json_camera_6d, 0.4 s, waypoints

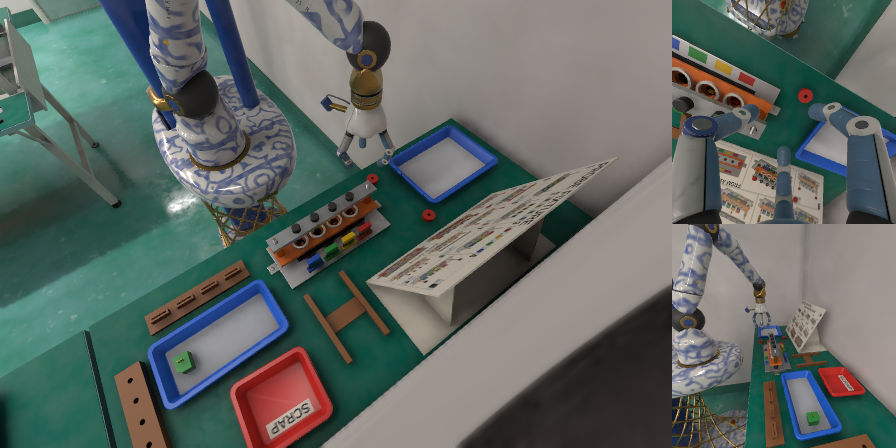R 67 -160 723, 5 52 85, 84 -48 24, 64, tips 0 -40 147, 35 20 147, -35 20 147. Base. Camera 678, -5 -53 -85
{"arm": {"position": [0.067, -0.160, 0.723], "rotation": [-0.537, -0.704, 0.465, 0.842, -0.482, 0.243], "gripper": 0.064, "thumb": [0.000, -0.040, 0.147], "index": [0.035, 0.020, 0.147], "middle": [-0.035, 0.020, 0.147]}, "base": [0.000, 0.000, 0.000]}

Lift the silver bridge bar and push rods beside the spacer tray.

{"arm": {"position": [0.026, -0.113, 0.686], "rotation": [0.097, -0.851, 0.516, 0.994, 0.059, -0.090], "gripper": 0.065, "thumb": [0.000, -0.040, 0.146], "index": [0.035, 0.020, 0.147], "middle": [-0.035, 0.020, 0.147]}, "base": [0.000, 0.000, 0.000]}
